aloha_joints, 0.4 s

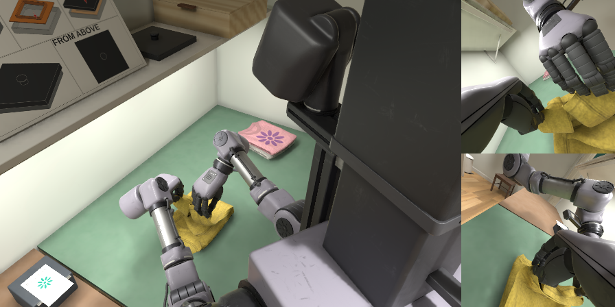R joints 48 -16 58 36 -110 -85, 572 -4 101, -4 11 -99, -32 94 12, 0, tips 15 47 121, 21 58 125, 5 57 124, -11 53 122, -30 54 110. L joints 34 -9 78 35 -67 -46, 676 62 101, 27 -30 -91, -61 68 -41, 0, tips 16 -44 122, 21 -59 126, 5 -58 125, -11 -52 122, -29 -52 110. Torso joints 494. Base. Camera -161 290 938, 71 -36 -61, -44 -90 1
[0.590, -0.152, 1.353, 0.615, -1.169, -0.811, 0.00, 0.016, -0.044, 0.122, 0.021, -0.059, 0.126, 0.005, -0.058, 0.125, -0.011, -0.052, 0.122, -0.029, -0.052, 0.110, 0.846, -0.275, 1.021, 0.620, -1.916, -1.476, 0.00, 0.015, 0.047, 0.121, 0.021, 0.058, 0.125, 0.005, 0.057, 0.124, -0.011, 0.053, 0.122, -0.030, 0.054, 0.110, 0.494, 0.000, 0.000, 0.000]

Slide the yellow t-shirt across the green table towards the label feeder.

[0.546, -0.115, 1.339, 0.724, -1.092, -0.884, 0.00, 0.019, -0.065, 0.112, 0.020, -0.041, 0.118, 0.005, -0.050, 0.122, -0.011, -0.052, 0.122, -0.030, -0.053, 0.110, 0.822, -0.306, 0.988, 0.539, -1.873, -1.525, 0.00, 0.019, 0.065, 0.112, 0.020, 0.043, 0.119, 0.005, 0.050, 0.121, -0.011, 0.053, 0.122, -0.030, 0.055, 0.110, 0.494, 0.000, 0.000, 0.000]
